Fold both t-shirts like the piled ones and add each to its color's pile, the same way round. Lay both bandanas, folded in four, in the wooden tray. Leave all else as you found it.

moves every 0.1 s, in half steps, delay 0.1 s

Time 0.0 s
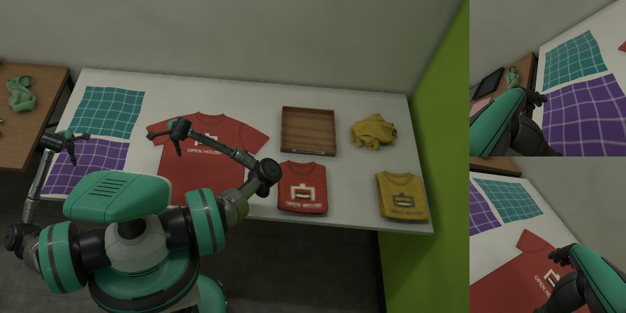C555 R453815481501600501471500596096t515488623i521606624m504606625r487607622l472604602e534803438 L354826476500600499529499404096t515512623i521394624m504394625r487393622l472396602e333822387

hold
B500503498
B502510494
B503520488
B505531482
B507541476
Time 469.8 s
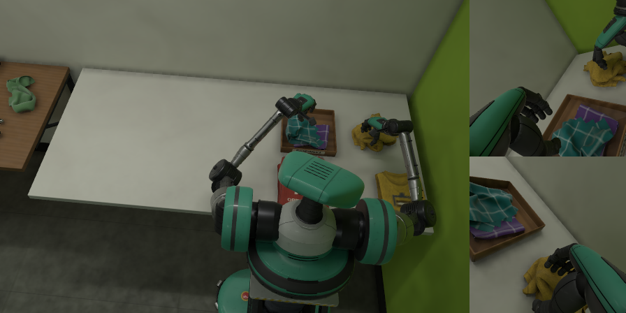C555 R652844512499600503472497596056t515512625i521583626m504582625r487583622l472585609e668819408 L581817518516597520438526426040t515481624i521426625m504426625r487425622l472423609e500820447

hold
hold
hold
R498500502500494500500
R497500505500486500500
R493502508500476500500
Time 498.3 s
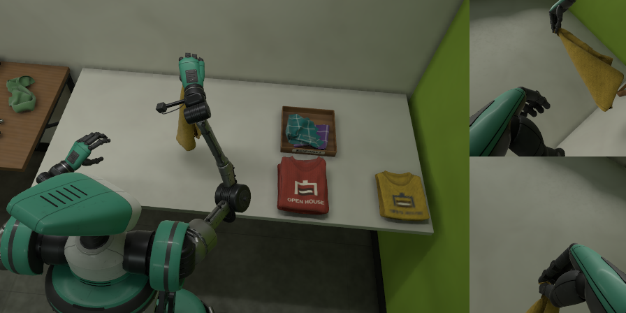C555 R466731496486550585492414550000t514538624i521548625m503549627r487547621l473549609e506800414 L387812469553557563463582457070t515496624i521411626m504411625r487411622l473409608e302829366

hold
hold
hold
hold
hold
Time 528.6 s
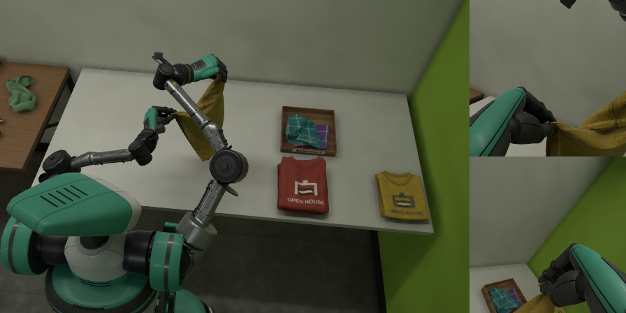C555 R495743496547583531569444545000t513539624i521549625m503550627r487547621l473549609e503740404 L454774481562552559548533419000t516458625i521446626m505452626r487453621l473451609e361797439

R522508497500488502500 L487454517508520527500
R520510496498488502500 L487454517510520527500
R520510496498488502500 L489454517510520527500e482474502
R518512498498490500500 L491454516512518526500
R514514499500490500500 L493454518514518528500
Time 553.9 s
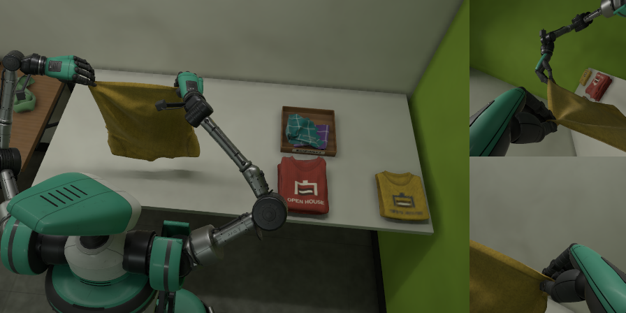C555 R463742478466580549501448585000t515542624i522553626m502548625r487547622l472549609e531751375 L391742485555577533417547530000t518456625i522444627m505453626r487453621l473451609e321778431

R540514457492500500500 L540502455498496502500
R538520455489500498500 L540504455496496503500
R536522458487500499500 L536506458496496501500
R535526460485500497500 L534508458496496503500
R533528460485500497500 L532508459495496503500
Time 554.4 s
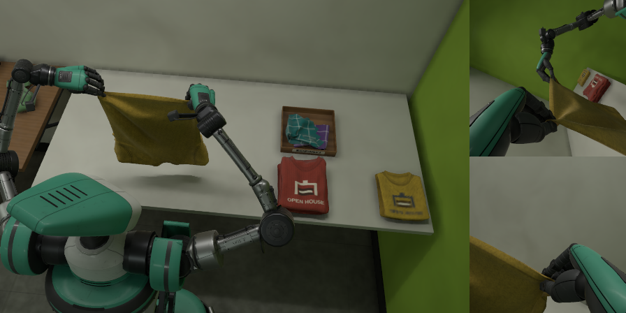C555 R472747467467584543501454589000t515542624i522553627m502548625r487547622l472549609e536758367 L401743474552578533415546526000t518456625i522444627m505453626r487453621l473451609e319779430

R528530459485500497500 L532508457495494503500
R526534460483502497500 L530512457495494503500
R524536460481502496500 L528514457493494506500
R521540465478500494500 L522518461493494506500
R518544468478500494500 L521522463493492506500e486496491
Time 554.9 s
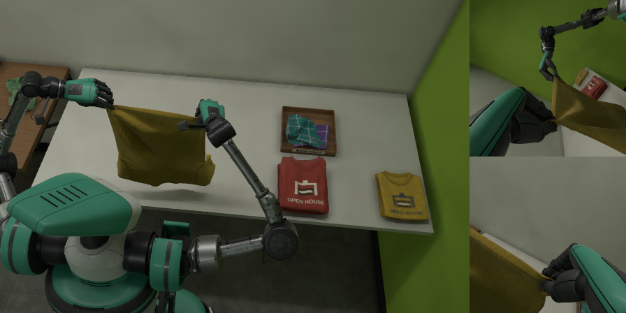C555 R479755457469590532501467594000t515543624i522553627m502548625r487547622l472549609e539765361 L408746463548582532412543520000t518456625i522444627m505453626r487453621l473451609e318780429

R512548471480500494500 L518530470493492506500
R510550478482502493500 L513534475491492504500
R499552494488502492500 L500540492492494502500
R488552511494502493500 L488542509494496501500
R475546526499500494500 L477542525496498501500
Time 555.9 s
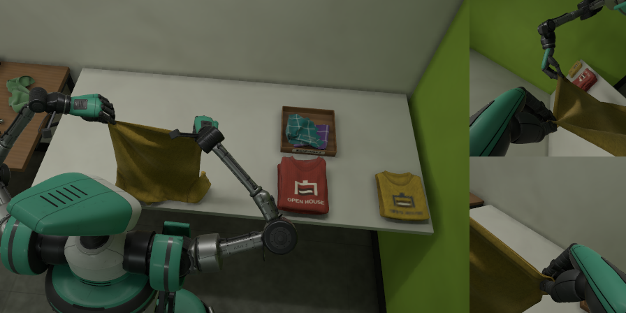C555 R474778457479596517501483599000t515543624i522553627m502548625r487547622l472549609e538765366 L404764464542587527409541509000t518456625i522444627m505453626r487453621l473451609e310787423

R449510529e480462541 L449516529496498501500e480504482
R448508527502500498500 L447514529496498501500e482500483
R452504522502502498500 L450510525496498501500
R457504519 L457506519496500501500
R466502513 L466502513
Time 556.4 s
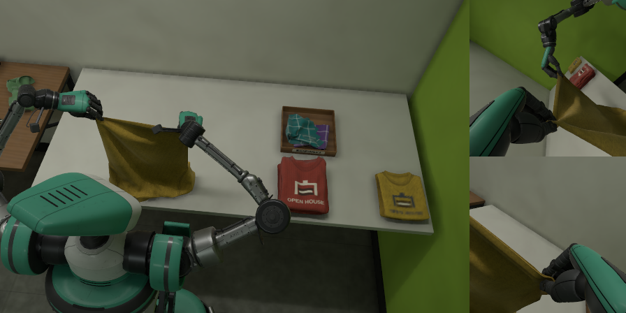C555 R462781465482597517500483598000t515543624i522553627m502548625r487547622l472549609e533756376 L392768471541588525409541506000t518456625i522444627m505453626r487453621l473451609e305789418

R477500509500500498500 L477500509498500502500
R489498504
R496498501500500500500 L496498501
hold
R502500498
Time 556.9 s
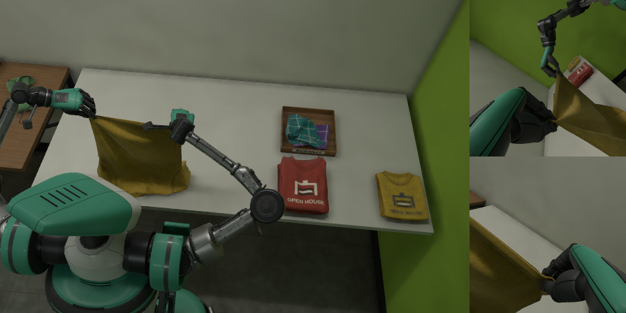C555 R457781467483597517500483599000t515543624i522553627m502548625r487547622l472549609e530753381 L386769473540588524409540506000t518456625i522444627m505453626r487453621l473451609e304789417

hold
hold
hold
hold
hold
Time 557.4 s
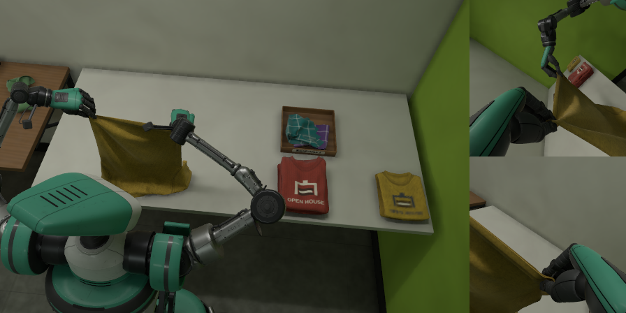C555 R457781467483597517500483599000t515543624i522553627m502548625r487547622l472549609e530753381 L386769473540588524409540506000t518456625i522444627m505453626r487453621l473451609e304789417

hold
hold
hold
hold
hold
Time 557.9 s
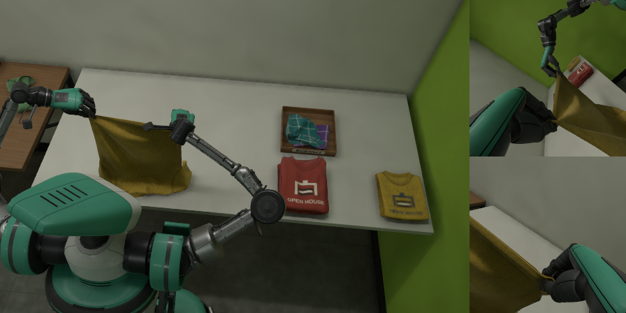C555 R457781467483597517500483599000t515543624i522553627m502548625r487547622l472549609e530753381 L386769473540588524409540506000t518456625i522444627m505453626r487453621l473451609e304789417

hold
hold
hold
hold
hold
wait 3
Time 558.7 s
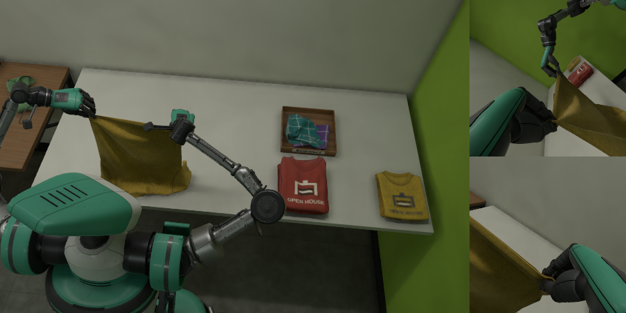C555 R457781467483597517500483599000t515543624i522553627m502548625r487547622l472549609e530753381 L386769473540588524409540506000t518456625i522444627m505453626r487453621l473451609e304789417

hold
hold
hold
hold
hold
hold
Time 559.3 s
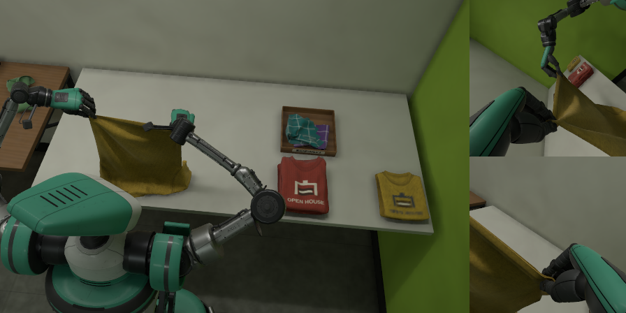C555 R457781467483597517500483599000t515543624i522553627m502548625r487547622l472549609e530753381 L386769473540588524409540506000t518456625i522444627m505453626r487453621l473451609e304789417

hold
hold
R502498500 L502498498
R506488499500500502500 L505486497502502500500
R511474496501500506500 L511470496506506499500
R521458492502498508500 L521450494510510500500
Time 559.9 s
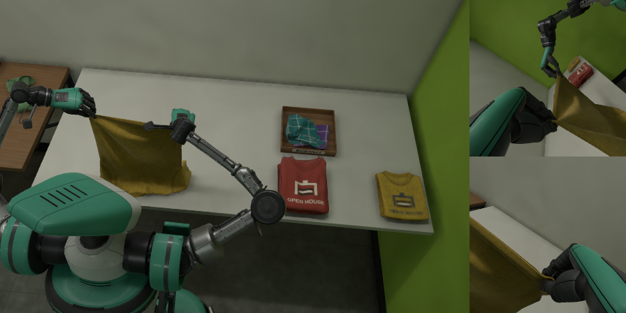C555 R457780467482597517501483598000t515543624i522553627m502548625r487547622l472549609e530754381 L387767473541588524409540507000t518456625i522444627m505453626r487453621l473451609e305788418

R529448490502498510500 L529438490512512500500
R533444491504498511500 L534432489514514499500
R535448491503496514500 L538434488516514499500
R539458490503496514500 L542438487518516500500e536464527
R543470489503496516500 L547442488518518500500
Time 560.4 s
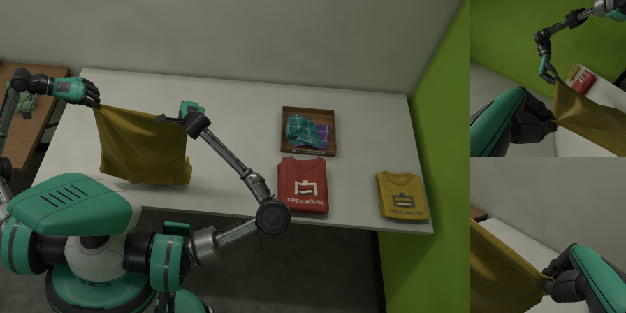C555 R465767465472594519500480598000t515543624i522553627m502548625r487547622l472549609e533756375 L395752471545585530411539522000t518456625i522444627m505453626r487453621l473451609e313783426

R547484490503496516500 L550446487520520498500
R551494489501496516500 L555452489520522496500
R553498491501498516500 L559454488522522495500
R553500491501498516500 L561456487520520496500
R553502489501498516500 L563460487520520496500
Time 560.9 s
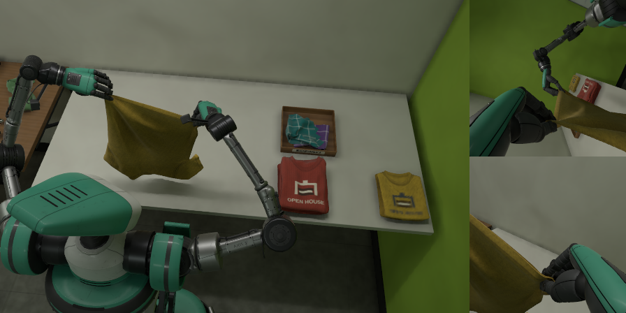C555 R476764463459589520501478598000t515543624i522553627m502548625r487547622l472549609e538764367 L409739468552578535418535545000t518456625i522444627m505454625r487453621l473451609e325774433

R555502489501498516500 L563464487522522495500
R557502490504498518500 L565468488522524495500
R557502490504496518500 L567470488522524495500
R559502490501498516500 L569476490519522494500e553478509
R560502492501498514500 L569480490519522492500e548480506
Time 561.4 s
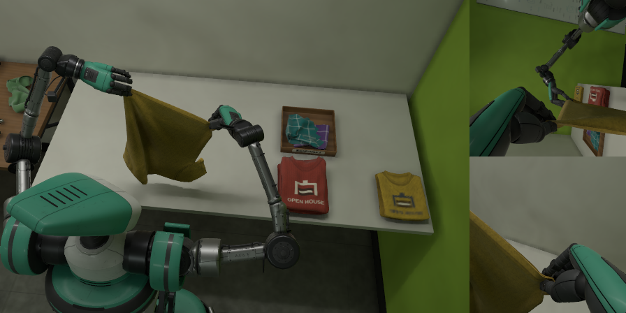C555 R490765460446581521502476597000t515543624i522553627m502548625r487547622l472549609e540773358 L426730466562570537430528566000t518456625i522444627m505454625r487453621l473451609e340768437

R554502493501498514500 L563486491519522492500
R545502493500498512500 L555488490517518492500
R535502493500500510500 L542492493513514495500
R523500495501500506500 L529496494507510496500
R512500498 L516498497504506497500
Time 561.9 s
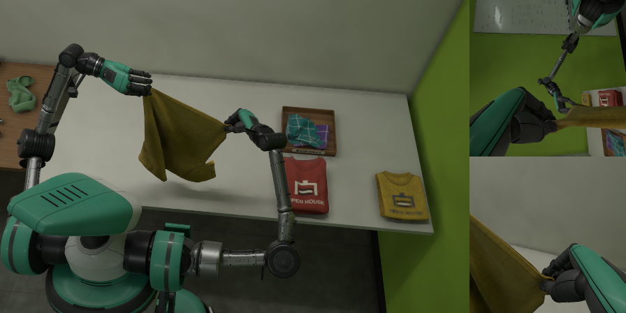C555 R502765458437575521504476597000t515543624i522553627m502548625r487547622l472549609e541778353 L441727464571561535443521579000t518455625i522443627m505454625r487453621l473451609e351764439

hold
hold
hold
hold
hold
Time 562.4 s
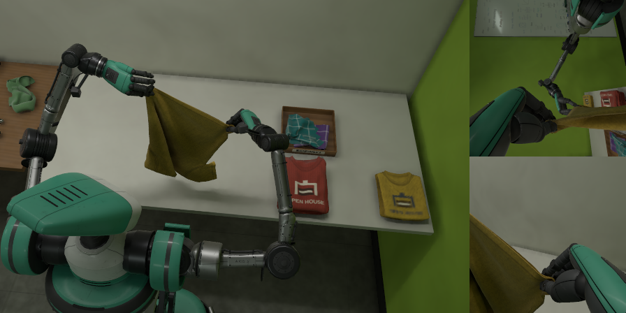C555 R503765458437575521504476597000t515543624i522553627m502548625r487547622l472549609e541778352 L442727463572560534444521580000t518455625i522443627m505454625r487453621l473451609e353764439

hold
hold
hold
hold
hold
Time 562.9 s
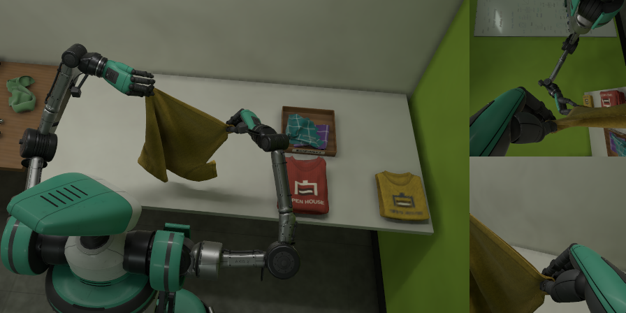C555 R503765458437575521504476597000t515543624i522553627m502548625r487547622l472549609e541778352 L442727463572560534444521580000t518455625i522443627m505454625r487453621l473451609e353764439

hold
hold
hold
hold
hold
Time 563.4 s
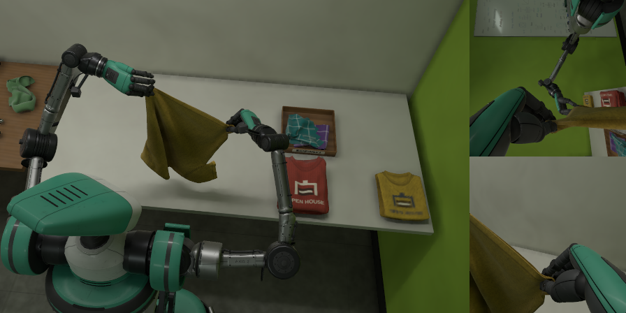C555 R503765458437575521504476597000t515543624i522553627m502548625r487547622l472549609e541778352 L442727463572560534444521580000t518455625i522443627m505454625r487453621l473451609e353764439

hold
hold
hold
hold
hold
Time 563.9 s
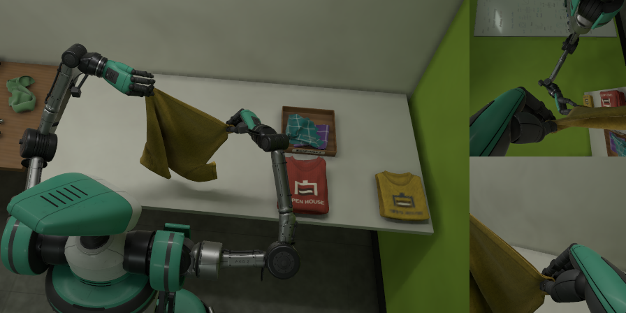C555 R503765458437575521504476597000t515543624i522553627m502548625r487547622l472549609e541778352 L442727463572560534444521580000t518455625i522443627m505454625r487453621l473451609e353764439

hold
hold
hold
hold
hold
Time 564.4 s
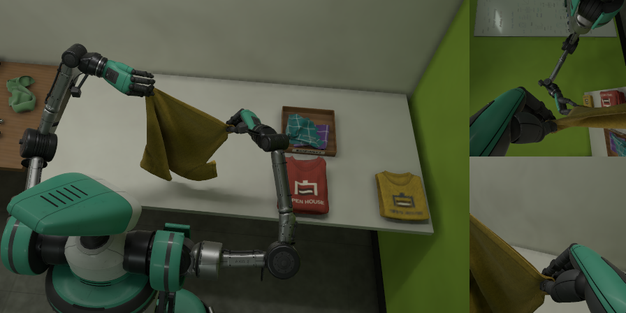C555 R503765458437575521504476597000t515543624i522553627m502548625r487547622l472549609e541778352 L442727463572560534444521580000t518455625i522443627m505454625r487453621l473451609e353764439

hold
hold
hold
hold
hold
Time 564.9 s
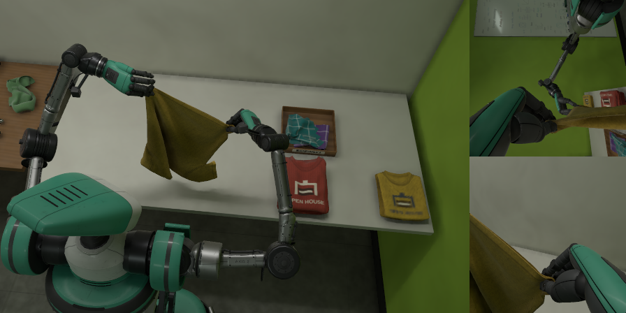C555 R503765458437575521504476597000t515543624i522553627m502548625r487547622l472549609e541778352 L442727463572560534444521580000t518455625i522443627m505454625r487453621l473451609e353764439

hold
hold
hold
hold
hold
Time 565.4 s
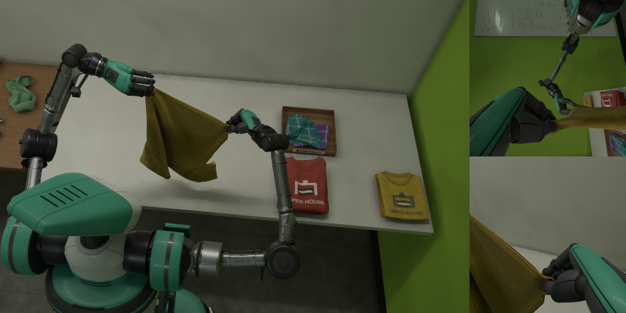C555 R503765458437575521504476597000t515543624i522553627m502548625r487547622l472549609e541778352 L442727463572560534444521580000t518455625i522443627m505454625r487453621l473451609e353764439

hold
hold
hold
hold
hold
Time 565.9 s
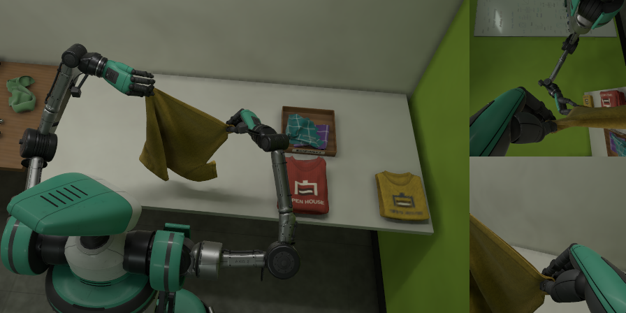C555 R503765458437575521504476597000t515543624i522553627m502548625r487547622l472549609e541778352 L442727463572560534444521580000t518455625i522443627m505454625r487453621l473451609e353764439

hold
R502498489498500500500 L502500489500498502500
R504498479494500499500 L503500477498496502500
R505498464489500496500 L506498462497492505500
R507500454487500495500 L509498453495490505500
R508502449485500495500 L509498447493490506500
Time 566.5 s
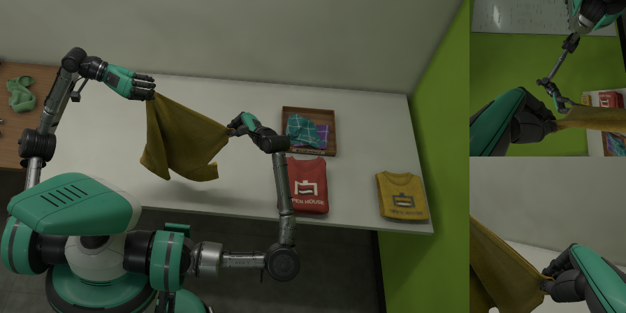C555 R503765453438577517504481598000t515543624i522553627m502548625r487547622l472549609e540779351 L443727458569563536441521578000t518455625i522443627m505454625r487453621l473451609e352764439

R508502449483500495500 L509500447493488506500
R506502450482500493500 L509502447491488506500
R506504450482500493500 L507504447491488506500e485486495
R504506450482500493500 L505506448491486506500
R502508453483500495500 L503508446491486506500
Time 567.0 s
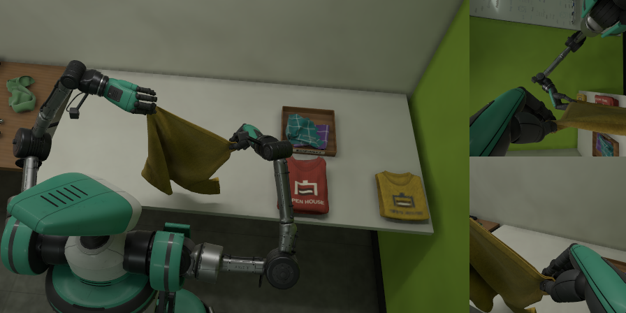C555 R505766440442581507504495600000t515543624i522553627m502548625r487547622l472549609e540781347 L445728445562569539432523569000t518455625i522443627m505454625r487453621l473451609e349763438

R500512453483500495500 L500512449489486504500
R499518455483500495500 L498518453488486502500
R498526462485498495500 L496528460490488502500
R498534470487498495500 L495536468492488502500
R497538478489498496500e497524495 L497542476492490502500e485508497
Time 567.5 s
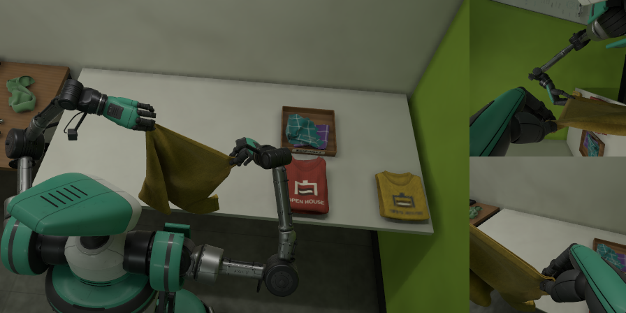C555 R505771428445583495504509600000t515543624i522553627m502548625r487547622l472549609e540783343 L445733434555574540423526558000t518455625i522443627m505454625r487453621l473451609e344761437

R499542484489500496500e497526495 L496546482492490502500e473516497
R498544492493500497500 L494550489492490500500
R497542496495500497500 L491548496492490500500
R493546497497498496500 L487552499492492500500
R492540500499498496500 L486548501492492500500
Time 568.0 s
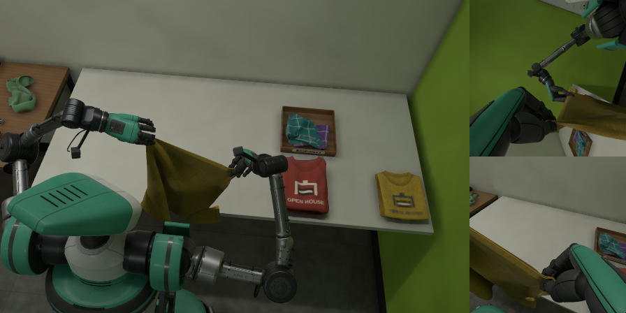C555 R505782425447584489504515599000t515543624i522553627m502548625r487547622l472549609e539789340 L443745430550577539418529549000t518455625i522443627m505454625r487453621l473451609e337766436

R488530502499500496500 L482546502492492502500
R486520503499500494500 L478544503492492502500
R479510506501498494500 L470540504490492502500
R474504514504498491500 L464536505490490502500
R467502519506498491500 L458530507491490504500
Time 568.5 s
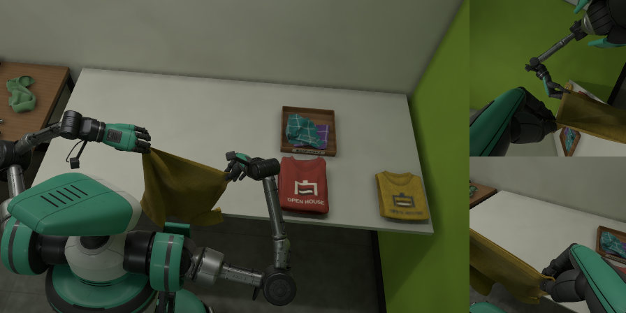C555 R501788426451587489503515599000t515543624i522553627m502548625r487547622l472549609e538790338 L438757431547580537414532541000t518455625i522443627m505454625r487453621l473451609e329774435

R464500524506496491500 L457526509491492504500e455516479
R463500526506496491500 L455522509490494502500
R461500527506496491500 L455520509492494502500
R459500527508496490500 L455522509492492502500
R458498525509496492500 L453520510492492502500
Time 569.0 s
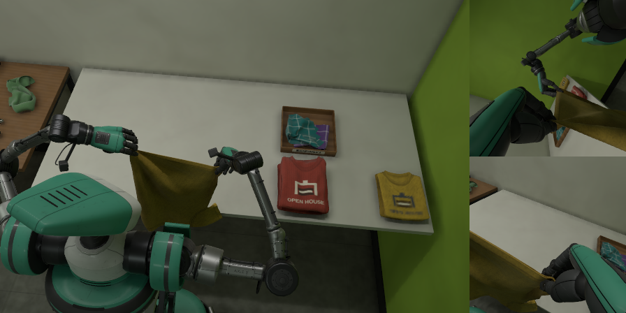C555 R492789432459591492501509600000t515543624i522553627m502548625r487547622l472549609e540785343 L426764433544583534411533532000t518455625i522443627m505454625r487453621l473451609e318779429

R460500525509496492500 L453520508490492502500
R460500523508498490500 L453520508492492502500
R459500521506498491500 L455522507492492502500
R459500519506498491500 L455520507492494502500
R459500519506498491500 L455520507492494502500
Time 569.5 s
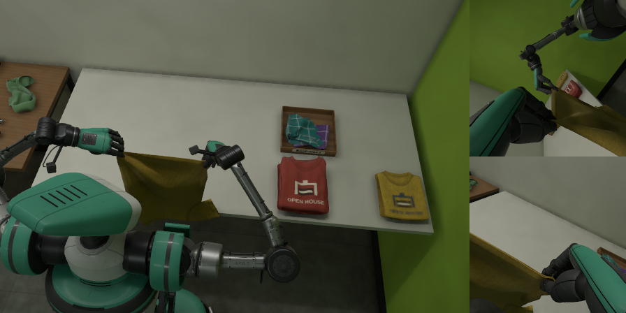C555 R482789439467594496499503600000t515543624i522553627m502548625r487547622l472549609e540779350 L414769435541586531409535524000t518455625i522443627m505454625r487453621l473451609e308784421

R459500519506498491500 L453520508492492500500e455508450
R459500517506498491500 L453520508492492500500e454502444
R458500515506498491500 L453518508492492500500e460504447
R460498514504498491500 L457516507494494499500e467502450
R466500513505498493500e494472528 L462516506494496499500e469498451
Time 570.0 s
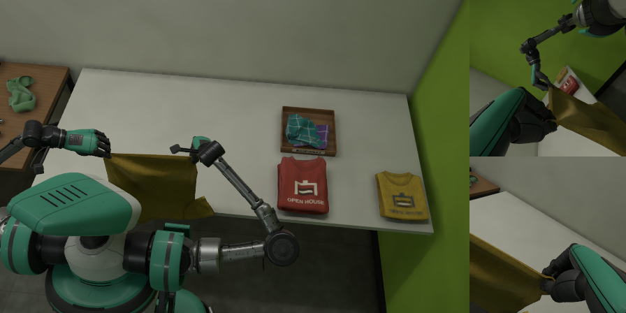C555 R472789443475597501497498600000t515543624i522553627m502548625r487547622l472549609e540773359 L402774437539588528408537515000t518455625i522443627m505454625r487453621l473451609e297786409

R475500509503498495500 L472510504496496499500e480494463
R483498506503498495500 L480506502e484494471
L490504500498498500500e493496485
L496500501e497498495
R500500500 Le500498500
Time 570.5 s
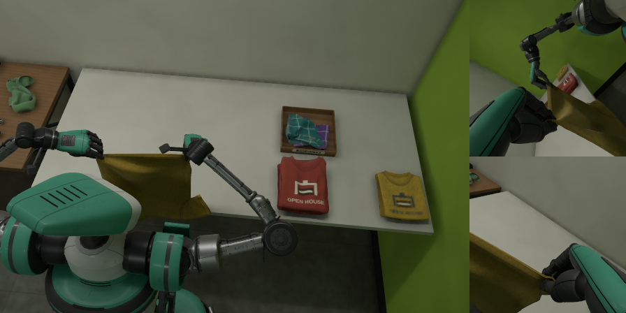C555 R467789445479598503495496600000t515543624i522553627m502548625r487547622l472549609e539768365 L397776438539588526408538512000t518455625i522443627m505454625r487453621l473451609e292786399

hold
hold
hold
hold
hold
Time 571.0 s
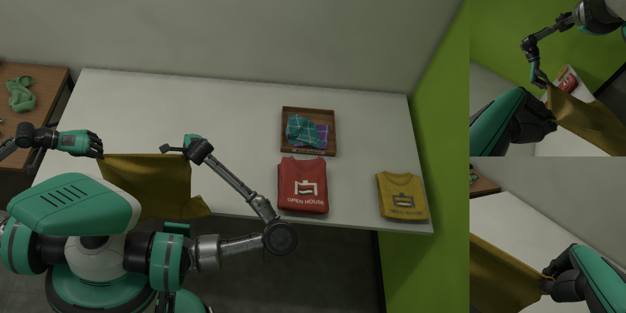C555 R467789445479598503495496600000t515543624i522553627m502548625r487547622l472549609e539768365 L397777438539588526408538512000t518455625i522443627m505454625r487453621l473451609e292785399

hold
hold
hold
hold
hold
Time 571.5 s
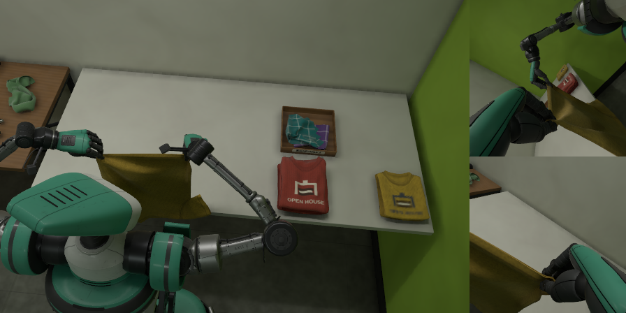C555 R467789445479598503495496600000t515543624i522553627m502548625r487547622l472549609e539768365 L397777438539588526408537512000t518455625i522443627m505454625r487453621l473451609e292785399

hold
hold
hold
hold
hold
hold
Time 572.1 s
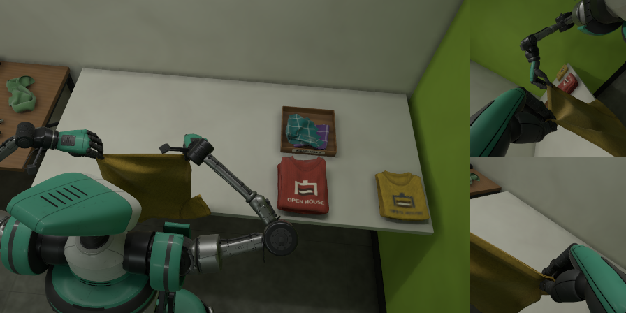C555 R467789445479598503495496600000t515543624i522553627m502548625r487547622l472549609e539768365 L397777438539588526408537512000t518455625i522443627m505454625r487453621l473451609e292785400

hold
hold
hold
hold
hold
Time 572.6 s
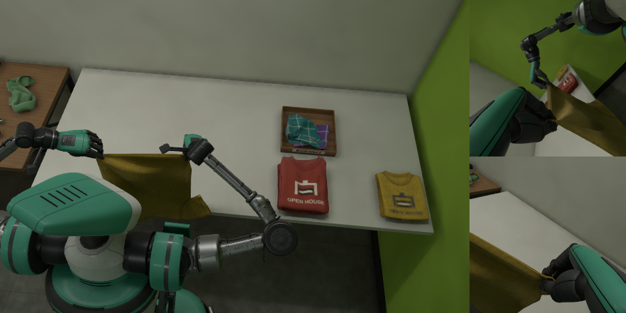C555 R467789445479598503495496600000t515543624i522553627m502548625r487547622l472549609e539768365 L397777438539588526408537512000t518455625i522443627m505454625r487453621l473451609e292785399

hold
hold
hold
hold
hold
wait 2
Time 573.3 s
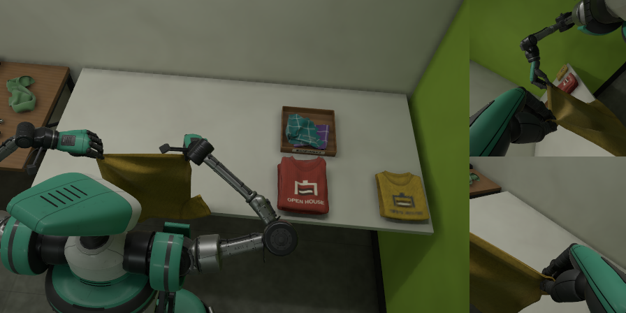C555 R467789445479598503495496600000t515543624i522553627m502548625r487547622l472549609e539768365 L397777438539588526408537512000t518455625i522443627m505454625r487453621l473451609e292785399

hold
hold
hold
hold
R502500500 L500508502
R506500501 L503520504498498500500
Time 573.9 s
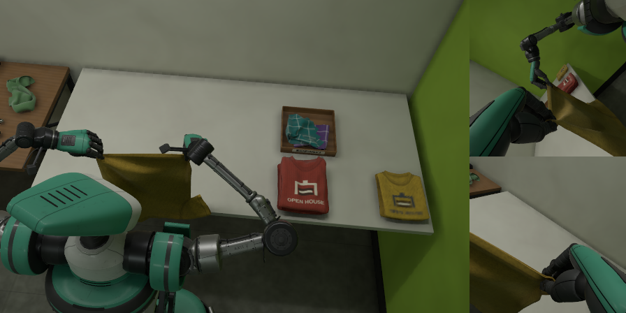C555 R467789445479598503495496600000t515543624i522553627m502548625r487547622l472549609e539768365 L397777438539588526408538512000t518455625i522443627m505454625r487453621l473451609e292785399

R517502503 L509534506496496501500
R525504503 L518538508494496501500
R538504504 L532530508
R548502504 L544518507
R552502503 L550508506
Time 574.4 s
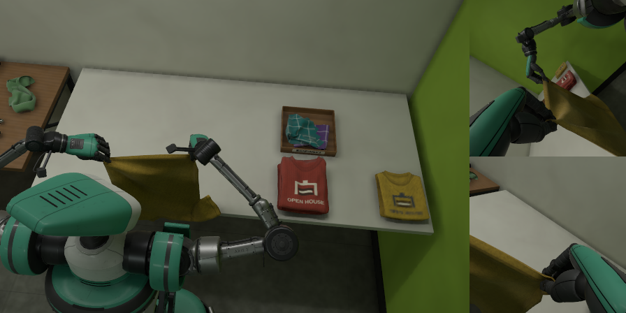C555 R473790446479598503495496600000t515543624i522553627m502548625r487547622l472549609e540770362 L402784439538589524408537509000t518455625i522443627m505454625r487453621l473451609e293788401

R552504503 L552506505
R550502506 L550506506
R550502506 L549508508
R550502506502502498500 L548508513498498498500
R548504506504502497500 L548508516
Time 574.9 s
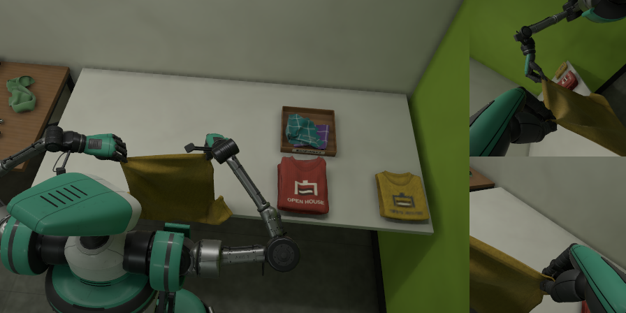C555 R486791447479598503495496600000t515543624i522553627m502548625r487547622l472549609e540775356 L415787441538589524407537509000t518455625i522443627m505454625r487453621l473451609e302791414

R544502507504502497500 L543508518498496498500
R536502507504502497500 L536506515498496500500
R527500504503502495500 L525504513
R519500504 L519504510498498500500
R511498502502502498500
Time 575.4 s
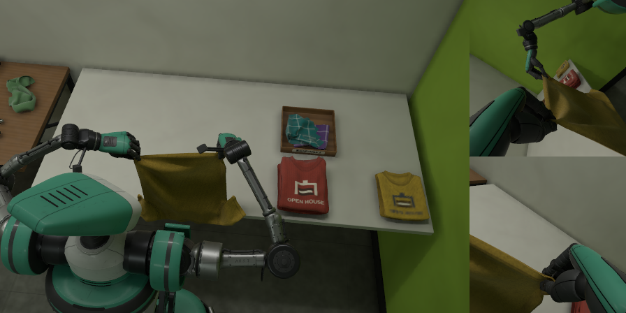C555 R496792449482598506497494600000t515543624i522553627m502548625r487547622l472549609e541778352 L424789445537590523407537506000t518455625i522443627m505454625r487453621l473451609e311793423

L502500502
hold
R498500498
hold
R500500500
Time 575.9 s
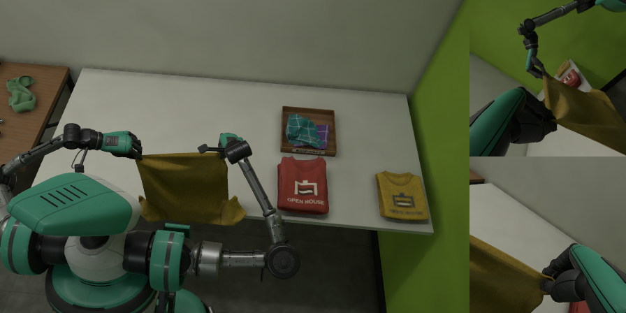C555 R496792449483598506498493600000t515543624i522553627m502548625r487547622l472549609e541779352 L425789446537590522407537505000t518455625i522443627m505454625r487453621l473451609e312793424

hold
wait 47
R501500506 L502502512
R502502512 L503506524498500500500
R506506521502502498500 L505512542496498499500
R508510527503502495500 L507516552
